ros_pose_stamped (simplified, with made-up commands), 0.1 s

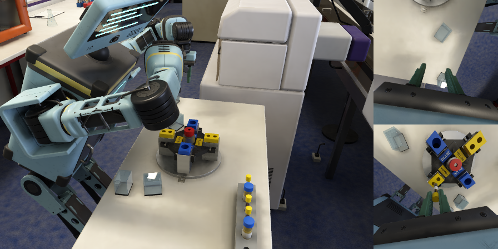R 328 29 205, 1 0 -100, 86 -51 0, 15. L 330 327 196, 0 -1 -100, -100 0 0, 48. Base. Camera 575 -911 727, -15 84 -52, 98 18 1
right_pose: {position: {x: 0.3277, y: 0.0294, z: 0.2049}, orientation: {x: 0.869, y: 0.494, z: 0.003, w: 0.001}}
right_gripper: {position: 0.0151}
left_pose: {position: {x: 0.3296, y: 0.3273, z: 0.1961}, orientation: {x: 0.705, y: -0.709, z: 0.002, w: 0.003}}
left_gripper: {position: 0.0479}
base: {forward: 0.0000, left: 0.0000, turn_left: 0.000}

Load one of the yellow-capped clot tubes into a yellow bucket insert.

right_pose: {position: {x: 0.3240, y: 0.0338, z: 0.1989}, orientation: {x: 0.869, y: 0.494, z: 0.003, w: -0.002}}
right_gripper: {position: 0.0093}
left_pose: {position: {x: 0.3298, y: 0.3268, z: 0.1961}, orientation: {x: 0.705, y: -0.709, z: 0.002, w: 0.003}}
base: {forward: 0.0001, left: 0.0000, turn_left: 0.000}
